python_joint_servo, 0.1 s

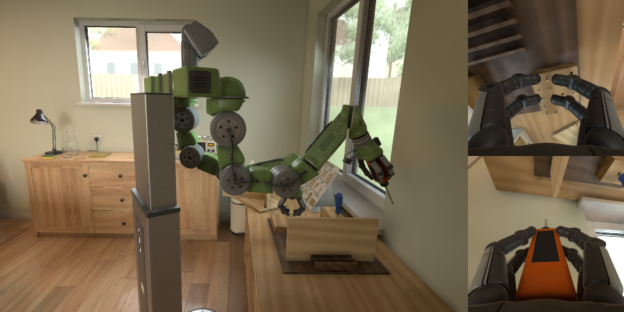R joints 25 9 64 70 56 -139 -40, 588 -419 1102, 53 -19 -83, 34 94 1, 29, tips 19 -22 145, 18 23 145, -18 26 146, -18 -25 146. L joints -34 10 46 48 45 -131 36, 501 -71 835, 3 3 -100, -71 70 0, 15, tips 18 15 131, 18 -15 131, -18 -15 131, -18 16 131. Torso joints 688. Base. Camera -334 -966 1362, 49 85 -20, 87 -50 1
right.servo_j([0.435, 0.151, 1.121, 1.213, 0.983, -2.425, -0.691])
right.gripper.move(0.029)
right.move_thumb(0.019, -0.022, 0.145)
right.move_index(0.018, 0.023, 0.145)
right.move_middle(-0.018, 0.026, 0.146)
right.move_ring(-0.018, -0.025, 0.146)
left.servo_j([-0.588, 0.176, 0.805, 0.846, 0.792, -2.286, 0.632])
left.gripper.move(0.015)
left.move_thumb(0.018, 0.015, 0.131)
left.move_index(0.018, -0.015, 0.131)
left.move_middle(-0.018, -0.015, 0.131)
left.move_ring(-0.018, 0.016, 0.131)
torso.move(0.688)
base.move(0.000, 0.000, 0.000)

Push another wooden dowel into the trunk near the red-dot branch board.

right.servo_j([0.435, 0.152, 1.124, 1.211, 0.985, -2.428, -0.689])
right.gripper.move(0.014)
right.move_thumb(0.018, 0.012, 0.127)
right.move_index(0.020, -0.026, 0.112)
right.move_middle(-0.016, -0.025, 0.116)
right.move_ring(-0.016, 0.025, 0.115)
left.servo_j([-0.584, 0.179, 0.772, 0.852, 0.764, -2.243, 0.601])
left.move_index(0.018, -0.016, 0.131)
left.move_middle(-0.018, -0.016, 0.131)
